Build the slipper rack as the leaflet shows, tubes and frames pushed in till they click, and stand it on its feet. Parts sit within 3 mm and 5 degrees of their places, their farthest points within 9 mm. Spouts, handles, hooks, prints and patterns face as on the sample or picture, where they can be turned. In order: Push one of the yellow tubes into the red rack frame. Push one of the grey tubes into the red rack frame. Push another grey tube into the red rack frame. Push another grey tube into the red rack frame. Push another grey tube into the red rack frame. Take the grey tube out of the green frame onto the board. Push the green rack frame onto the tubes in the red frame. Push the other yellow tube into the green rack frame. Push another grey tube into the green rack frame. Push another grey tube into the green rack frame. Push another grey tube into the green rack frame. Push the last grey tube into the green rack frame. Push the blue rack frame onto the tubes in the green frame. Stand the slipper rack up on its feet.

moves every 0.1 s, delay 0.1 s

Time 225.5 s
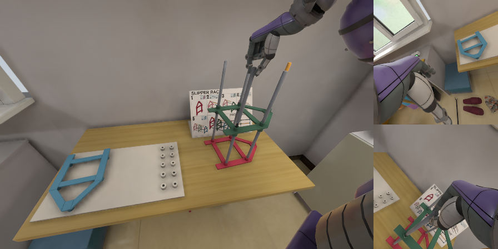C538 R550529351498600504451495587001t515536624i516559625m507545562r490543556e608528291 L373555209500600501556500417096t515512623i521394624m504394625r487393622e409563147 E466538

R500505500e502503498
R500506500e501503499
R500505501
R500505502
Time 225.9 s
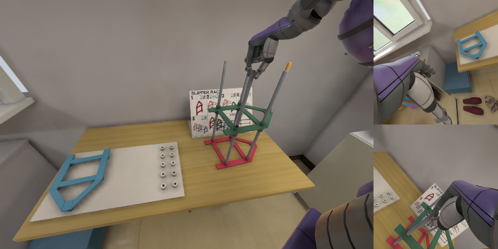C538 R550531351498600504451495587001t515536624i516559625m507545562r490543556e609529290 L373555209500600501556500417096t515512623i521394624m504394625r487393622e409563147 E466538

R500505503t503511497
R500504502
hold
R500501500
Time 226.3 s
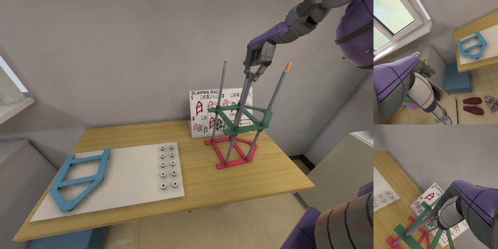C538 R550533352498600504451495587001t516536624i516559625m507545562r490543556e609529290 L373555209500600501556500417096t515512623i521394624m504394625r487393622e409563147 E466538

hold
hold
Rt502516494i502485494m500500501
R501502500t503522491i504479491
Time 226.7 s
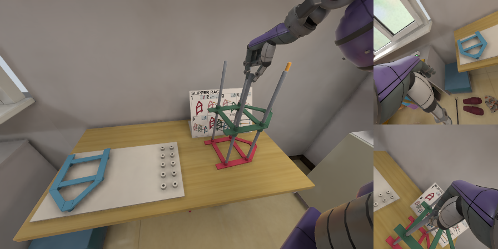C538 R550533352498600504451495587001t516536624i516559625m507545563r490543556e609529289 L373555209500600501556500417096t515512623i521394624m504394625r487393622e409563147 E466538

R501503500
R500505499i501478491
R500506499i495479490m500500499
R501506500t510518493i492480490
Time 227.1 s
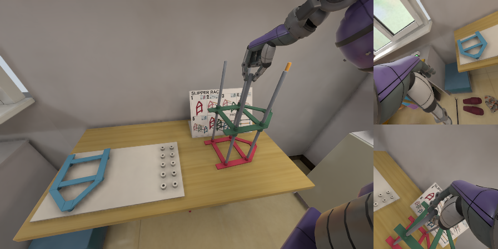C538 R550534352498600504451495587000t510542622i529553624m507545563r490543556e609529289 L373555209500600501556500417096t515512623i521394624m504394625r487393622e409563147 E466538

R501506500t509514494i493485493
Rt513517494i500482492
hold
hold
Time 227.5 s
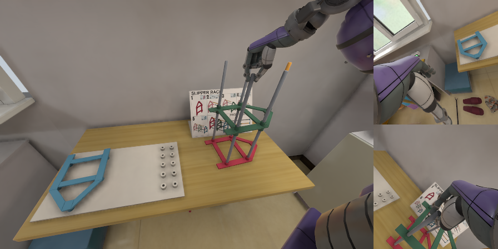C538 R550535352498600504451495587000t504542621i524551623m507545562r490543556e610529288 L373555209500600501556500417096t515512623i521394624m504394625r487393622e409563147 E466538

Ri496487493
hold
Rt506508497i498495497m500500501
R502499500t505497501i498502501m500499504r500499503
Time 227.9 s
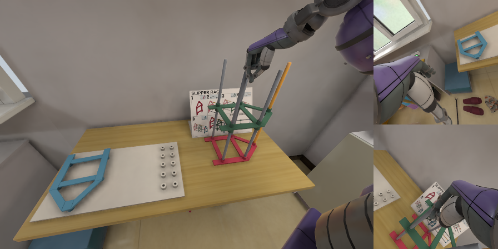C538 R550535351498600504451495587000t511552618i520543619m507545562r490543556e610529287 L373555209500600501556500417096t515512623i521394624m504394625r487393622e409563147 E466538

R502496499t504484505i497514505m500498506r500497506
R501491499t505477506i497522506m499500507r500497507
R500485500t504480506m499500506r500498507
R500477501t505484504i497517504m500500506r500500505
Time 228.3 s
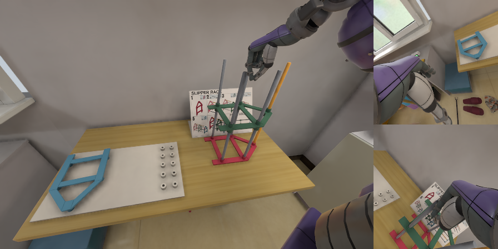C538 R550532351498600504451495587003t512534623i516560624m506544570r490539563e609529289 L373555209500600501556501417096t515512623i521394624m504394625r487393622e409563147 E466538

R500473501t503495501i498507501
R499477500i499502500m500500502
R499485499
R500493500
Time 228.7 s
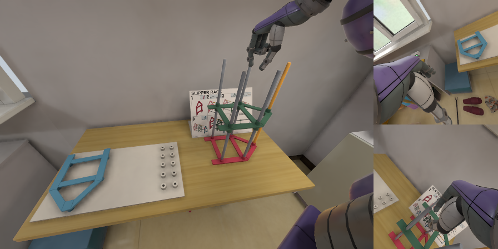C538 R550523351498600504451495587011t514529624i515566625m506543574r490540566e606528294 L373555209500600501556500417096t515512623i521394624m504394625r487393622e409563147 E466538

hold
R500500500
hold
B500500501
B499500507
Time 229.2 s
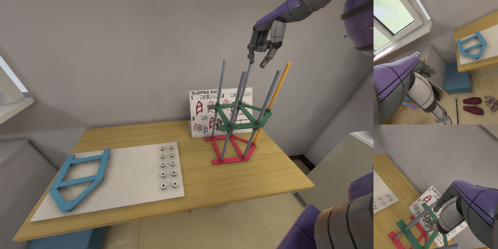C538 R550522351498600504451495587011t515529624i515565625m506544574r490540566e605527296 L373555209500600501556500417096t515512623i521394624m504394625r487393622e409563147 E466538

B498501517
B497501529
B497502540
B496502550
